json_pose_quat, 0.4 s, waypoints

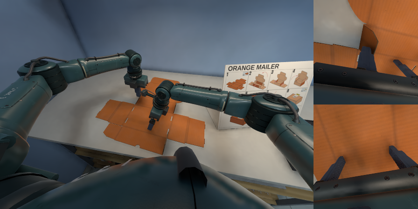R 446 105 17, 2 25 -97, 100 -8 0, 109. L 559 219 63, 1 0 -100, -9 -100 0, 0. Base. Camera 103 15 508, 66 14 -74, 21 -98 0
{"right": {"position": [0.446, 0.105, 0.017], "rotation": [0.084, -0.730, -0.672, -0.091], "gripper": 0.109}, "left": {"position": [0.559, 0.219, 0.063], "rotation": [0.001, 0.999, -0.046, 0.004], "gripper": 0.000}, "base": [0.000, 0.000, 0.000]}

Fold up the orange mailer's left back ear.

{"right": {"position": [0.447, 0.108, 0.001], "rotation": [0.088, -0.729, -0.672, -0.092], "gripper": 0.110}, "left": {"position": [0.559, 0.199, 0.022], "rotation": [0.002, 0.999, -0.046, 0.002]}}
